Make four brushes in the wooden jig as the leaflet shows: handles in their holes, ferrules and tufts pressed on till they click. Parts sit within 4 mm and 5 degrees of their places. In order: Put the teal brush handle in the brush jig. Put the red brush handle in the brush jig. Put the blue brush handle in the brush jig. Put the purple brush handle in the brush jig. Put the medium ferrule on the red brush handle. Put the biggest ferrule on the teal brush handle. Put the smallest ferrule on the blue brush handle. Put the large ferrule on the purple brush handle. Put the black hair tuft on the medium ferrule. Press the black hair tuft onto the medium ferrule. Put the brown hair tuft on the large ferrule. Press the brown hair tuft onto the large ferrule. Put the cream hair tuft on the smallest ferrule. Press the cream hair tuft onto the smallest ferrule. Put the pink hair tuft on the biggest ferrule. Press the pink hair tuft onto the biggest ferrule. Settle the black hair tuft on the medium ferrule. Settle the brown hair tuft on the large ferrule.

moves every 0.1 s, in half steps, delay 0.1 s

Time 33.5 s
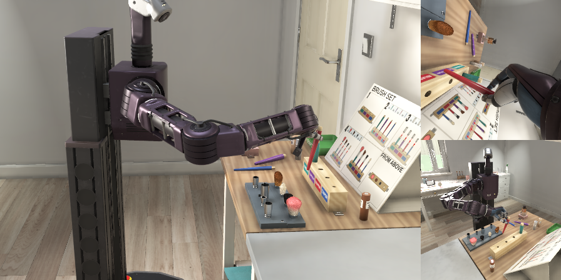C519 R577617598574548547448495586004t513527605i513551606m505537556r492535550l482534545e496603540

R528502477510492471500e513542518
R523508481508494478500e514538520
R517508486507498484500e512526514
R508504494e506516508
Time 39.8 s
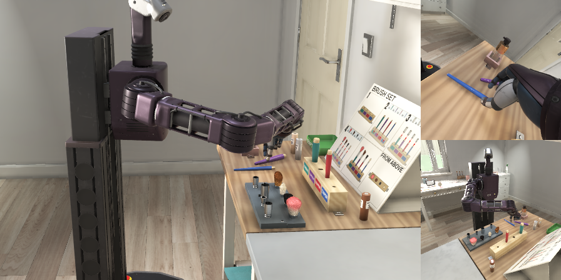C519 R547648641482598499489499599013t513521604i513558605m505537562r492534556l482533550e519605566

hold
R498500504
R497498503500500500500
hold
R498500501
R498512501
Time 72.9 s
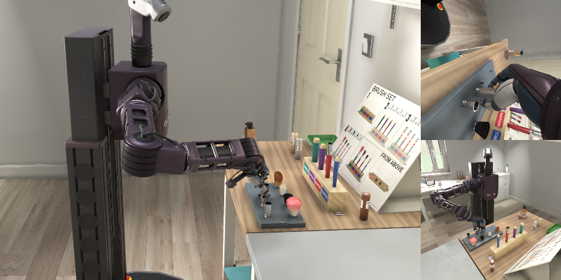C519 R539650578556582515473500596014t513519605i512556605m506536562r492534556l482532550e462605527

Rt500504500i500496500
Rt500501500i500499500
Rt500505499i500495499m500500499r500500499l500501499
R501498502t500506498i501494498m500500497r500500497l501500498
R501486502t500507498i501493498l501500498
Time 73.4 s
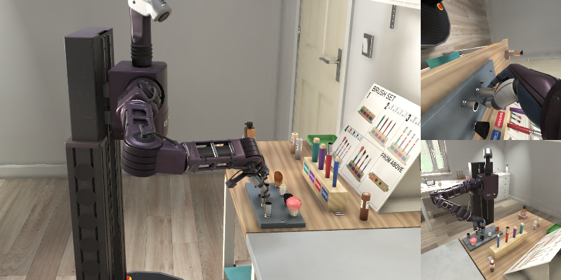C519 R539650578556582515473500596011t513522605i513554605m506536562r492534555l482533550e462605527

R503468503m500500497l501500498
R510444512t501507499m500500497r500500498l500500498
R523428528500502500500r500500498l500500498
R544418549500504500500m500500498r500500498
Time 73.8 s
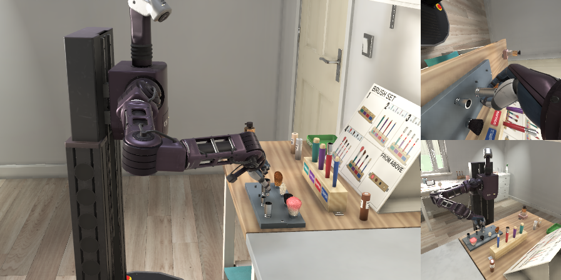C519 R540645579555582515473500596010t512522604i513553605m506536558r492534552l482533547e463604527

R559420568
R572428580500506500500e605518535
R579438588500506500500
R581450591500508500500m500501499r500501499l500501499
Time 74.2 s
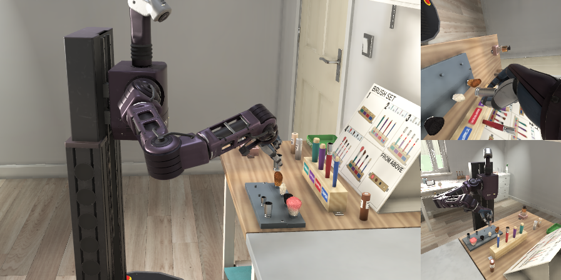C519 R550630590555582514476500597010t513522605i513553605m506536556r492534551l482533546e478608531

R582460593502506499500
R584466594502506499500
R585470596502506499500
R581476591502506499500
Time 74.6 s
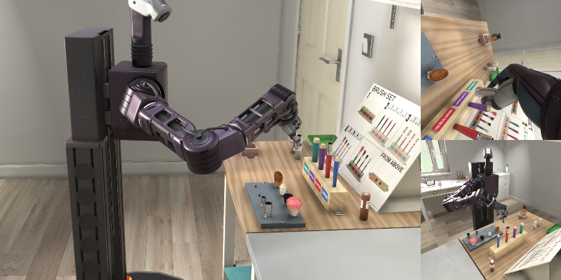C519 R566622607556582512480499598011t513522605i513553605m506537555r492535550l482534545e499608543

R572482583500506497500
R554494562
R535502541500504497500
R518506522
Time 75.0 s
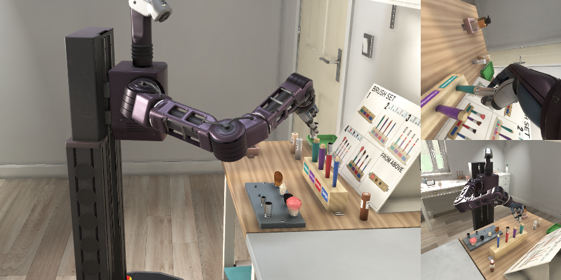C519 R580618622556582510483499599011t513522605i513553605m506537555r492535550l482534545e514606558

R508502509
R501500504500500500500
hold
hold
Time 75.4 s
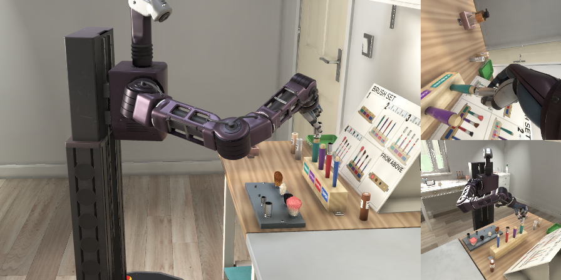C519 R582619625557582510484499599011t513522605i513553605m506537555r492535550l482534545e515606561

hold
hold
hold
R497498503
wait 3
R498504504499500498500
R498508507
R496514508e497502497
R497516505
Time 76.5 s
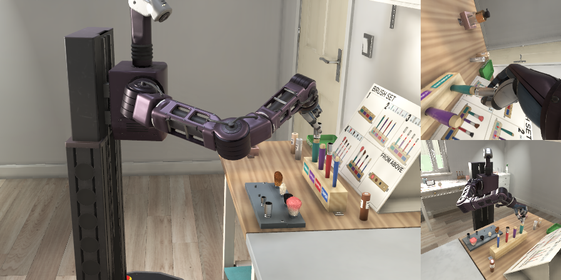C519 R582620625557582510484500599011t513522605i513553605m506537555r492535550l482534545e515607561

R497518503
R498516501
hold
hold
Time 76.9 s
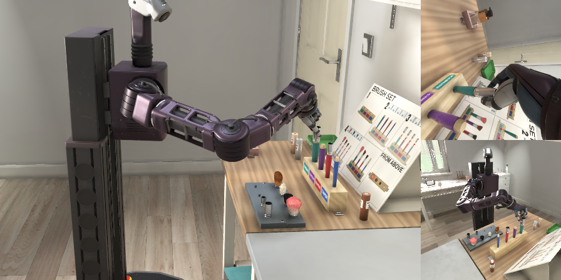C519 R582623626557582510484500599011t513522605i513553605m506537555r492535550l482534545e515608560

hold
Rt501509498i501492498m500500501
R498502501t502517495i503484495
R498508501t503526490i505476490m500500499r500501499l500501499
R498514501t503527490i504475489r500501498
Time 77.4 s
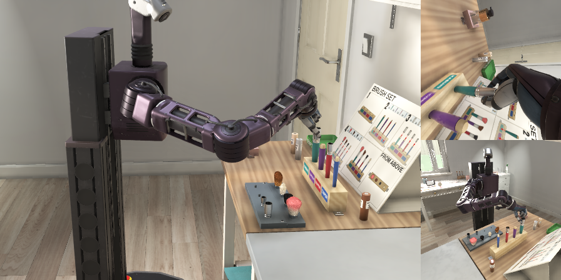C519 R582623625557582510484500599009t512523604i513553605m506537556r492535550l482534545e515608560

Ri505475489m500500498l500501499
R500510503t504526490m500500498r500501498l500500499
R500510503l500500499
hold
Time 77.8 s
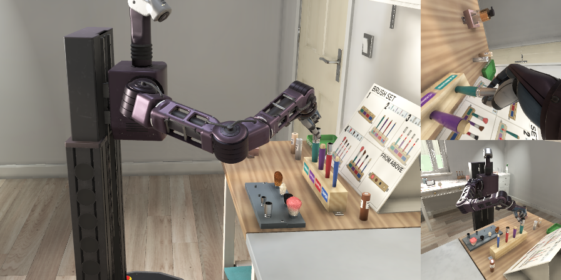C519 R582624625557581510484499599009t511524604i513552605m506537553r492536548l482535544e514609560

hold
Rt503514496i502487496
Rt501500500i500499500
Rt500498500i500502500
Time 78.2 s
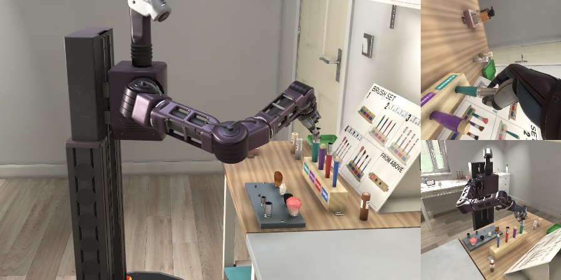C519 R582624626557581510484499599010t510523604i513553605m506537553r492536547l482535543e514609560

Rt501496500i500504500
Rt501495500i500506500m500500502r500500501l500500501
Rm500498504r500497503l501498502
Rt501499500m499499507r500499504l501498504
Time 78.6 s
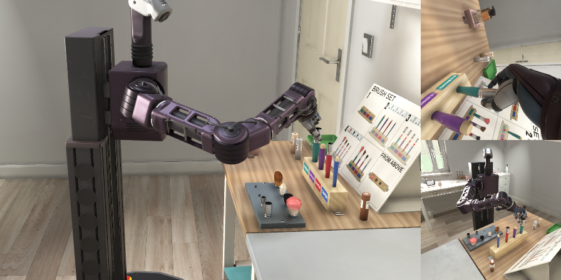C519 R582625625557582510484500599017t511518604i513558605m506537554r492536548l481535544e514609560

Rr500499503l500499503
R493494501t501499500i500502500m499501507l500500502
R486486499m500501508r500500503l500500501
R471482490t501501500i500499500l500500501
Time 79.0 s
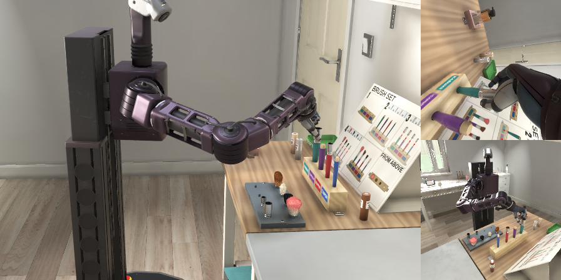C519 R581625625557582510484500599019t512518604i513561605m505536561r492534551l482533547e514609560

R455482475499498498500t500502500m500501502l500500501
R440494453500498497500m500500499r500500502l500500501
R434514430500496497500l501500501
R431530417500496497500m500500498r500499501l501500502
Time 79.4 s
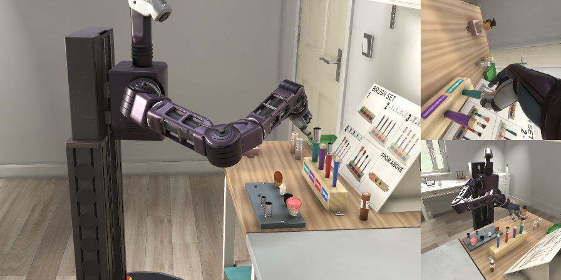C519 R571623617558581510483500599017t513519604i513560605m505537564r492534555l482533549e506610550

R430538410500496497500
R430538410500496497500l500500501
R430538410500496497500e392492433
R430538410500496497500
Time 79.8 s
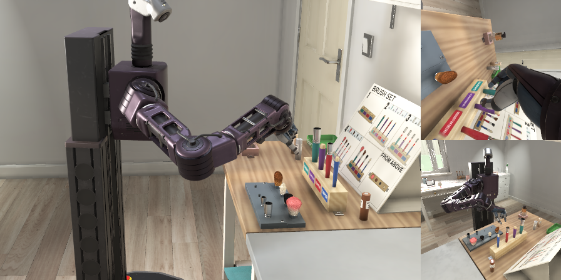C519 R558630600560579512480500598017t512519604i513560605m505537563r492534555l482533550e487611536

R432538409500496497500
R433538410500496497500
R433538410500496497500
R434536414500496497500
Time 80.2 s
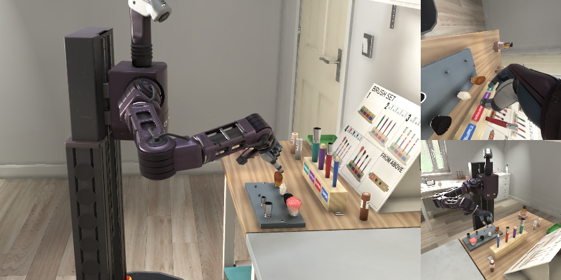C519 R547637585561578514479500598017t512519604i513560605m505537563r492534555l482533550e471608529

R438534419500496497500
R449528433
R465520451499498498500
R480512473
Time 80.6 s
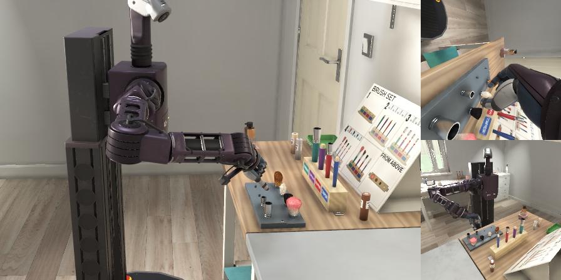C519 R535643569563576515477500597017t512519604i513560605m505537563r492534555l482533550e453595525

R491506489500498500500
hold
hold
hold
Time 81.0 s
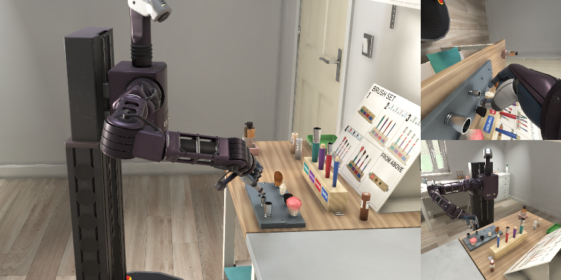C519 R534644567563576516476500597017t512519604i513560605m505537563r492534555l482533550e452594525

hold
hold
hold
R503500503
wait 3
R503508503
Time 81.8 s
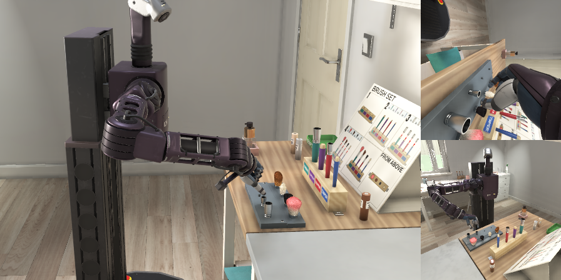C519 R535644567563576516476500597017t512519604i513560605m505537563r492534555l482533550e452595525

R505518503
R510530502
R511536504
R511534504
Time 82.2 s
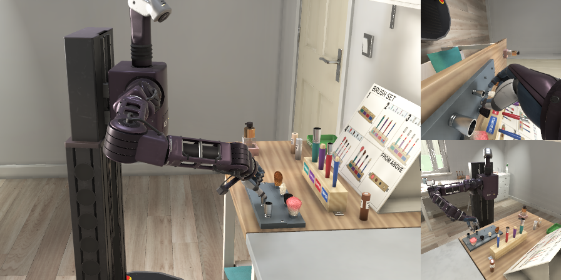C519 R536648567563576516476500597017t512519604i513560605m505537563r492534555l482533550e454596525

R508528504
hold
R501506502
hold
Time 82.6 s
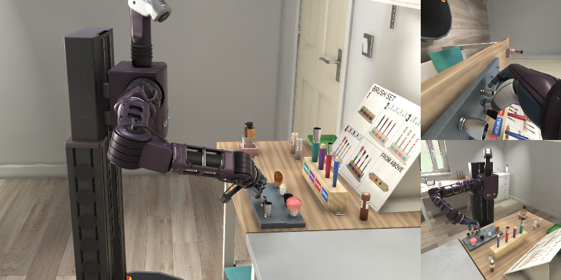C519 R537653568563576516476500597017t512519604i513560605m505537563r492534555l482533550e456600525

Rt500504500i500495500
hold
Rt500504500i500495500
Rt500504500i500494500
Rt500504500i500495500
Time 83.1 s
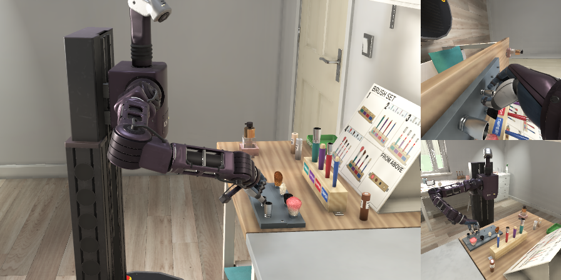C519 R537653568563576516476500597011t513523604i513555606m505537563r492534555l482533550e456600525

Rt500504500i501494500
Rt500504500i501494500
Rt500501500i500498499
Rt501505499i501494498m500500499r500500499l500500499
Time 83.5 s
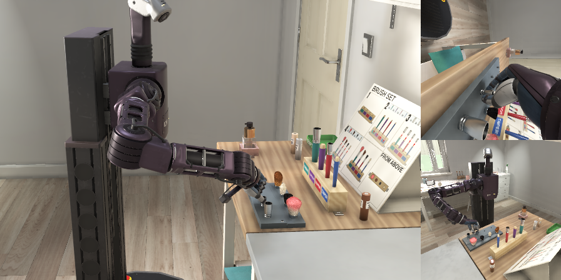C519 R537653568563576516476500597004t513526605i513550606m505537563r492534555l482533550e456600525

Rt501506498i501494497m500500497r500500498l500500498
R500492503t501507498i501493498r500500497
R500480503t500507498m500500497l501500498
R504462502m500500497r500500498l501500498
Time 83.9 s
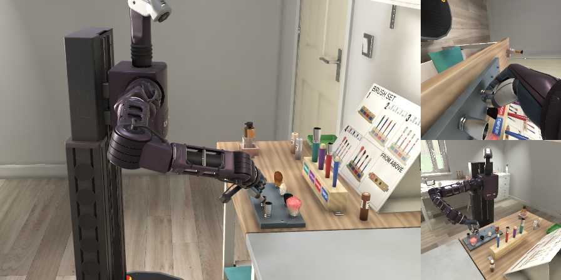C519 R537652568562576516476500597003t513527604i514548605m505537560r492533553l482533548e456599525

R511442504500502500500r500501498
R526426507500504500500
R549414512501508502500m500500498l500501499
R571414516503510500500
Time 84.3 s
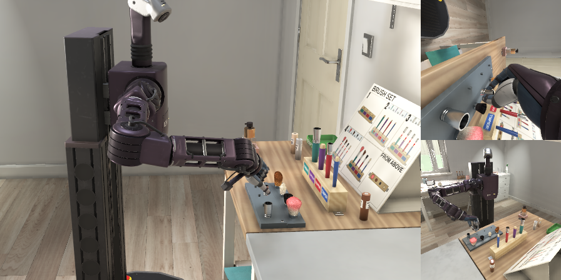C519 R539643568563576515477500597003t512527604i513548606m505537558r492534551l483533546e456598525

R583418519503512500500t501506498r499501499l500501499e577534514
R592430520503512500500e588528521
R599442522503514500500
R604452525504514499500
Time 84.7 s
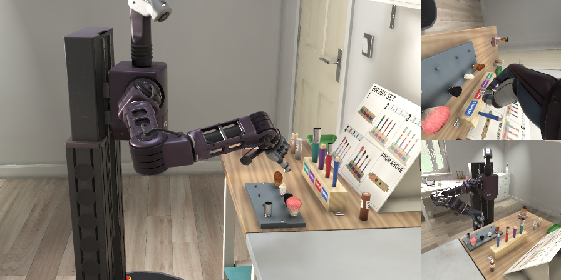C519 R554627571563577512484498599003t513527604i513548606m505537556r492535550l482534545e470605528

R607460525504514499500
R604468522503514497500
R596478522502514499500
R578488518502510499500
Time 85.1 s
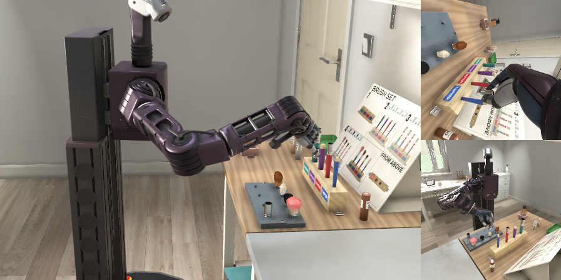C519 R574619575564577509492495600003t513527604i513548606m505537556r491535550l482534545e490607536

R556498514502506499500
R532504507
R514504504499504498500
hold
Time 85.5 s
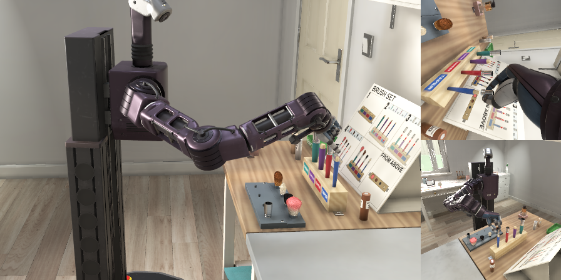C519 R586618577564577507497494600003t513527604i513548606m505537556r491535550l482534545e500607543

R500500503
hold
hold
hold
hold
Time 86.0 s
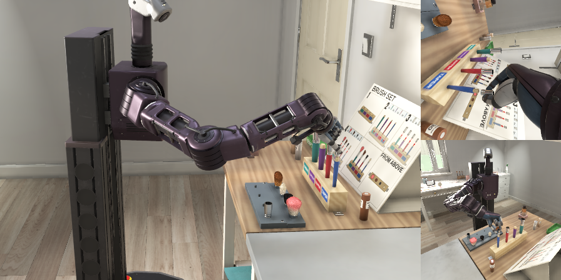C519 R587619577564577506498494600003t513527604i513548606m505537556r491535550l482534545e500607544

hold
R496498501
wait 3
R498504504
R498510504
